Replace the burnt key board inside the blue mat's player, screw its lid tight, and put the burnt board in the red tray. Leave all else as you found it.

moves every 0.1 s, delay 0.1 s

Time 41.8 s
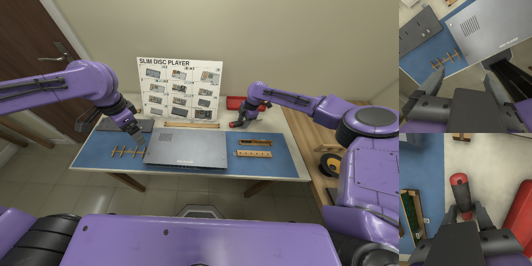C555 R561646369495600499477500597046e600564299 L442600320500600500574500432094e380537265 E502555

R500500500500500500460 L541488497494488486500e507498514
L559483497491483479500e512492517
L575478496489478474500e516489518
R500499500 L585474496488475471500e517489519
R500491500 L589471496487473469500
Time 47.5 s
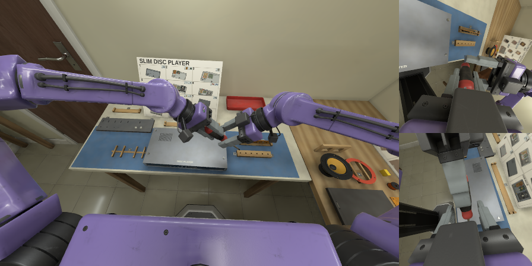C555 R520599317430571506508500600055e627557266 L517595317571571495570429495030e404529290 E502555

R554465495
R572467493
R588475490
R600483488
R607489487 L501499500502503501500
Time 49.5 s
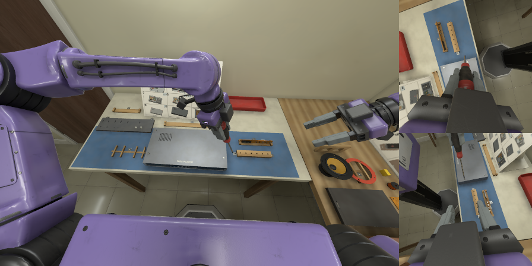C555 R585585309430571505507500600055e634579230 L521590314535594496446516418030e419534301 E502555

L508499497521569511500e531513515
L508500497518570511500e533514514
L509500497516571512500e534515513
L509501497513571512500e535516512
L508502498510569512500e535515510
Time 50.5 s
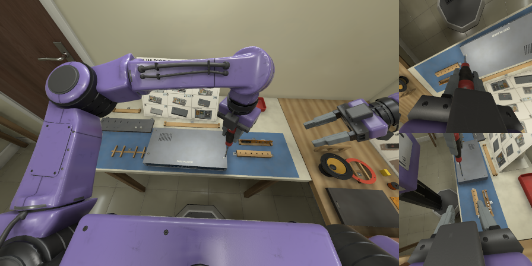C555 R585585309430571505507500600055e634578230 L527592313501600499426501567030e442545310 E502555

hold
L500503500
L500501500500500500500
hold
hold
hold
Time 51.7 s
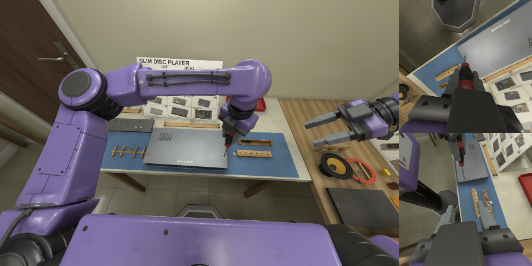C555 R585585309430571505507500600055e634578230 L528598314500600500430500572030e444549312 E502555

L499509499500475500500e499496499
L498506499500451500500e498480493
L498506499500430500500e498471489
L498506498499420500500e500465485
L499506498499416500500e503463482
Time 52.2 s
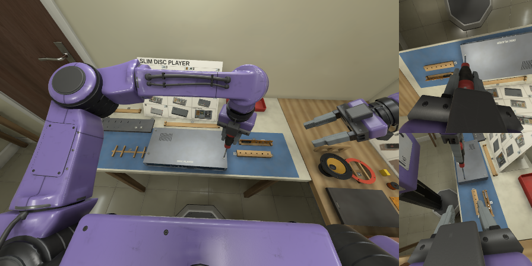C555 R585585309430571505507500600055e635578230 L527600315501600501405501532030e443546311 E502555

L500505497499414501500e506462479
L500505497499414501500e509463477
L501505497499413500500e511463474
L501505498499413500500e513465472
L501505499499413500500e516466470
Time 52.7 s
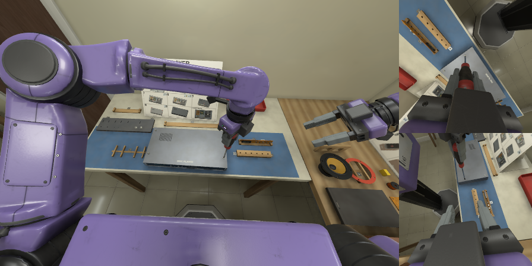C555 R585585309430571505507500600055e635578230 L527600313501600500429501429030e445531303 E502555

L501505499499413500500e518468468
L501505500500414501500e522469466
L501505500500414501500e525472464
L502505500499414501500e527475463
L501505501499413501500e529479462
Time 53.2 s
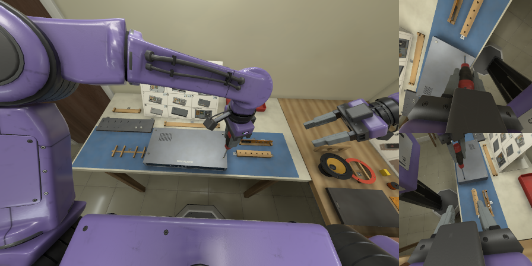C555 R585585309430571505507500600055e634578230 L528600313501600500522500403030e451519291 E502555

L501505501499413501500e526484468
L501505501499413501500e519491479
L501505501499413501500e512497489
L501505501499413500500e507501497
L500505502499414499500e503502501
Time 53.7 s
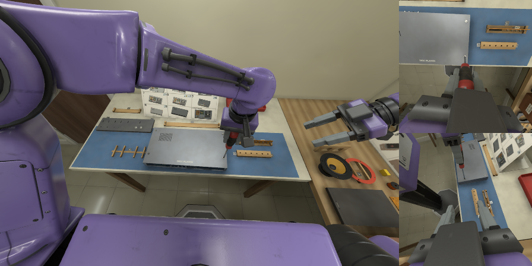C555 R585585309430571505507500600055e634578230 L529600314500600501599500489030e459512280 E502555

L500505502499414499500e501502504
L500505502499418499500e502501500
L500505501499438499500e503500499
hold
L501505500500483499500
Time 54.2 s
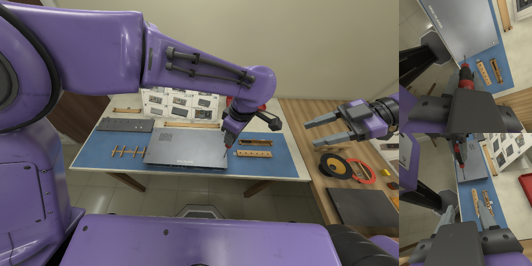C555 R585585309430571505507500600055e635578230 L529599314499600501562500579030e460513279 E502555

hold
L501505500
hold
L501504500
L499500501
L498496501499504499500
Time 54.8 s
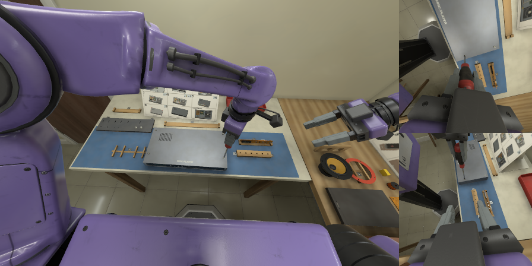C555 R585585309430571505507500600055e635578230 L529599314499600501554500584030e460512279 E502555

L499495501499525499500
L500495500500549500500
L501496499500570500500e480515531
L502498498500580500500e479521536
L502499498500583500500
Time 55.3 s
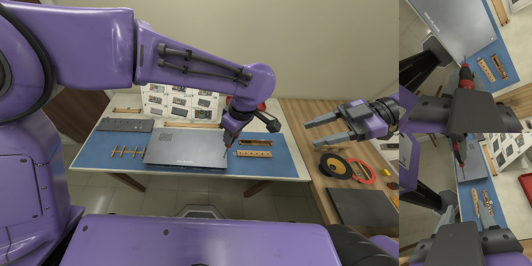C555 R585585309430571505507500600055e634578230 L528598314500600500575500566030e456514282 E502555

L502500499500584500500e480527536
L501500498500585500500
L500500497500585500500e483532534
L499500497500585500500
L499500498500585500500e486536529
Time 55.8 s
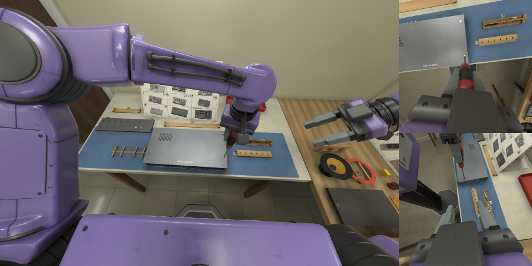C555 R585585309430571505507500600055e634578230 L529598313500600500588500453030e449524296 E502555

L498500498500585500500
L498500498500586500500e490539525
L497499499500586500500
L497499499500586500500e493541522
L497500500501585500500
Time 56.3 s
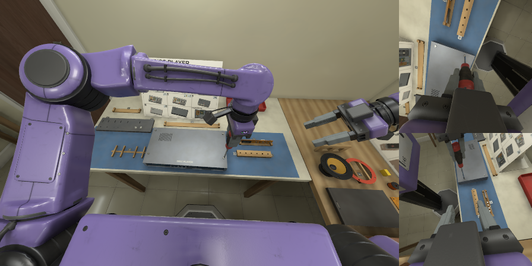C555 R585585309430571505508500600055e634578230 L528598312500600500496500400030e445537306 E502555

L497500500500585500500e497542517
L497500501500585500500
L497500502500585500500e501544513
L498500503500585500500
L498500503501586500500e506545509
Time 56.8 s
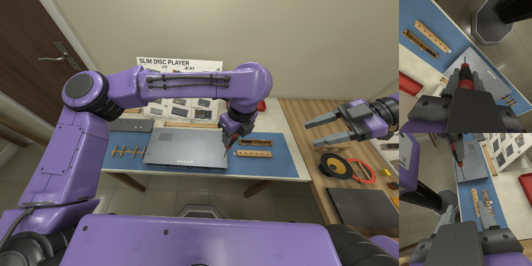C555 R585585309430571505507500600055e634578230 L527598312500600500413500450030e444552313 E502555

L499500503501586499500
L500501502500582499500
L500504502500560500500
L500507501500532500500
L500506500500491500500e499502500
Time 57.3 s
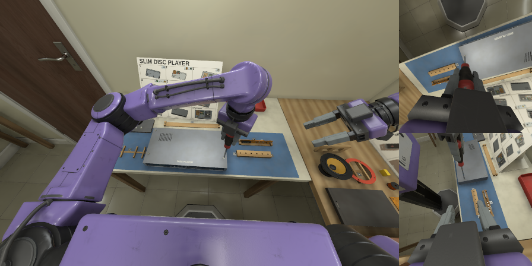C555 R585585309430571505507500600055e634578230 L527598314500600500421500561030e446568315 E502555

L500504498500456500500e495484499
L500502497500432500500e493472498
L500501497500420500500
L501501497499416500500e494460494
L502501498499414500500
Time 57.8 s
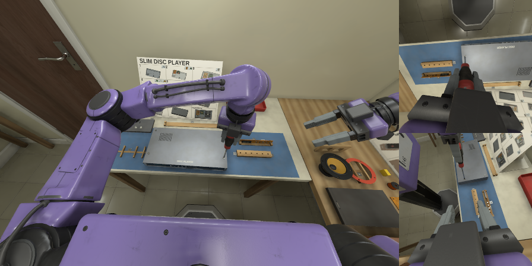C555 R585585309430571505507500600055e635578230 L527599313501600501402501521030e445563315 E502555

L502501498499414500500e498460490
L503501499499414500500
L503501500499414500500e502461486
L503501500499414500500
L502501501499414500500e506462482
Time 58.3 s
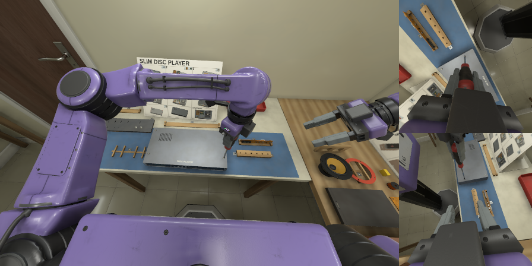C555 R585585309430571505507500600055e634578230 L528600312501600500439501421030e444547311 E502555

L502501502500414500500
L501501502500415501500e509464478
L501501502499415501500
L500501502499415501500e513466474
L500501503499414500500
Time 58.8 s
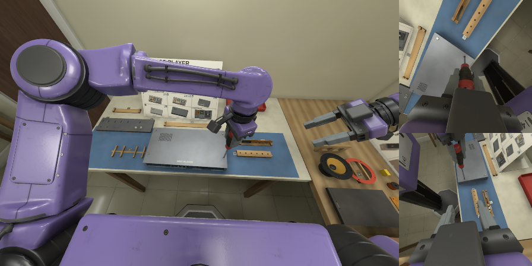C555 R585585309430571505507500600055e634578230 L529599313501600500544500410030e446532303 E502555

L500501502499414500500e516468470
L499502502499414500500
L499502502499414501500e519473467
L498501501499414500500
L498501501499415500500e521478465
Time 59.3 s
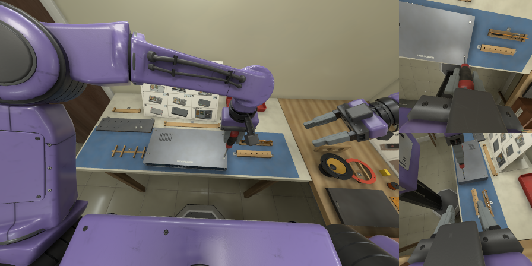C555 R585585309430571505507500600055e635578230 L529599314501600500600499502030e451520292 E502555

L498501501500419500500
L498501500500440500500
L499501500500464501500
L500501500501484501500
hold
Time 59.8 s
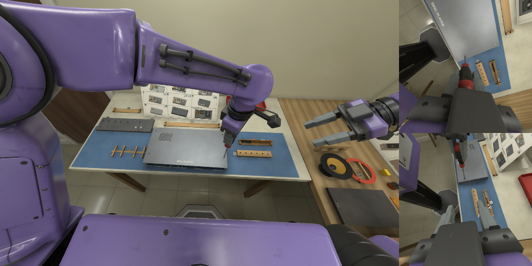C555 R585585309430571505507500600055e634578230 L528599315501600500558500581030e458513280 E502555

hold
hold
L499498500
L499495500500505500500
L500495499500526500500e489504512
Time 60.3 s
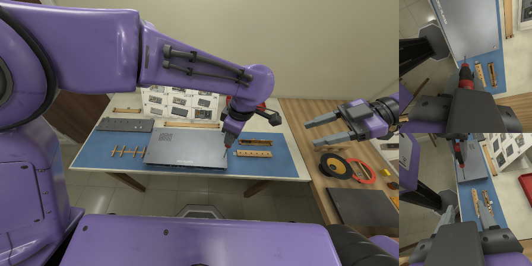C555 R585585309430571505507500600055e634578230 L528599314500600500553500585030e459512279 E502555

L501495499500550500500e483510524
L501498498500570500500e480517533
L502499499500580500500
L501500499500583500500e480525536
L501500499500585500500
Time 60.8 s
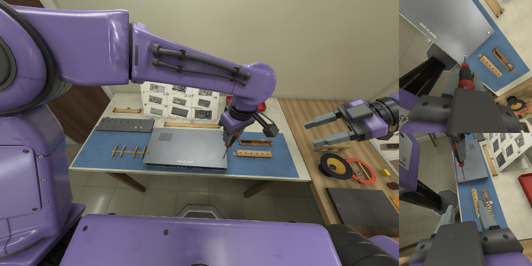C555 R585585309430571505507500600055e634578230 L528598314500600500587500549030e454516287 E502555

L501499498500585500500e482531535
L500499498500585500500
L500500498500585500500e486535531
L499500498500585500500
L499500498500585500500e490538527
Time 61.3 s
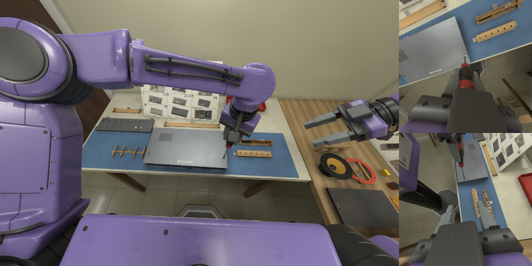C555 R585585309430571505507500600055e634578230 L529598313500600500576500435030e447527299 E502555

L499500498500585500500
L498500499500585500500e493539522
L498500500500586500500e495541520
L498500500500586500500
L498500500500586500500e499542516
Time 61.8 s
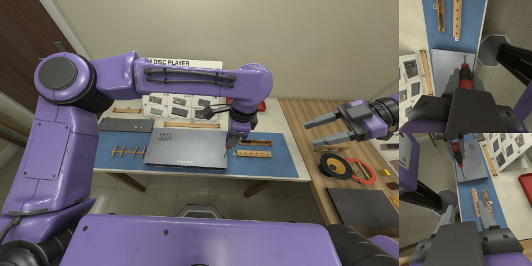C555 R585585309430571505507500600055e634578230 L528598312500600500474500403030e444541309 E502555

L497500500500585500500
L497500501500585500500e502543512
L498500502500585500500
L499500502500585499500e506544508
L499500502500585499500
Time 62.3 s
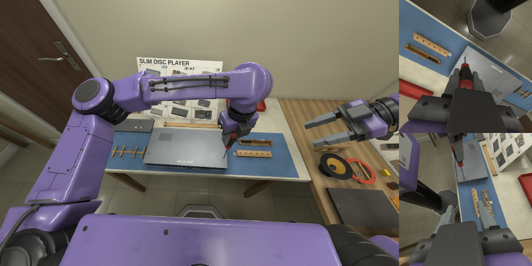C555 R585585309430571505507500600055e634578230 L527598313500600500402500481030e445557314 E502555

L499500502500582499500e509541503
Re500502500 L499503502501561500500
L500506501501532500500
L500506500501491500500
L500504498500456500500e493485500
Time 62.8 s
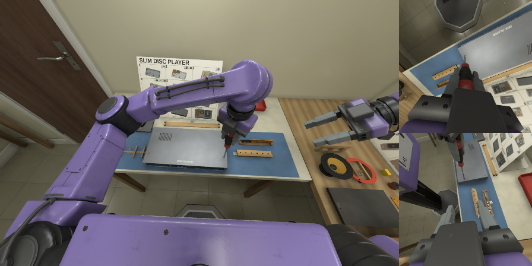C555 R585584309430571505508500600055e634578230 L527598314500600500426500568030e447570315 E502555

L500502497500432500500e492470498
L501501497499420500500
L501501498499416500500e493459494
L502501498499415500500
L502501499499415500500e497461491
